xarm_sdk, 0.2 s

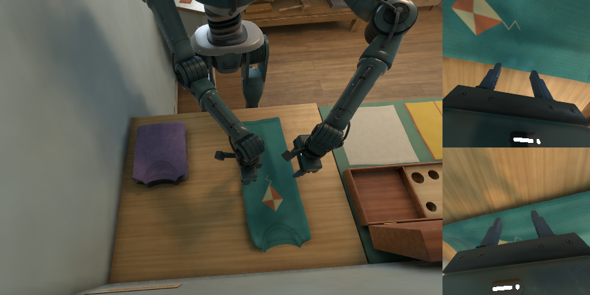R 538 -7 849, 0 -1 -100, -100 1 0, 61. L 537 166 868, -1 -13 -99, -100 2 0, 61. Base. Camera 772 -88 1566, -43 1 -90, 11 99 -4
right.set_servo_cartesian([538.2, -7.2, 849.1, 179.9, -0.6, -90.5])
right.set_gripper_position(472)
left.set_servo_cartesian([536.7, 166.0, 867.8, 179.8, -7.7, -90.9])
left.set_gripper_position(472)
base.move(0.0, 0.0, 0.0)

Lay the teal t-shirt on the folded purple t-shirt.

right.set_servo_cartesian([538.2, -7.4, 844.7, 179.9, -0.5, -90.5])
left.set_servo_cartesian([536.6, 161.8, 850.4, 180.2, -8.0, -90.9])
